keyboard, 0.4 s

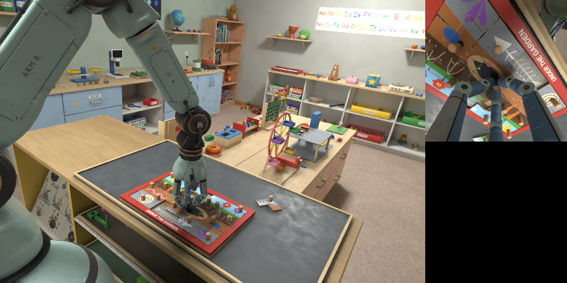R -29 471 659, 1 100 1, -94 0 34, 6, tips 0 -11 146, 10 6 146, -10 6 146. Base. Camera 511, 3 39 92, 100 -8 0

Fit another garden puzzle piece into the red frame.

> z10 thumb 0 -16 6 index 20 11 10 middle -22 12 10
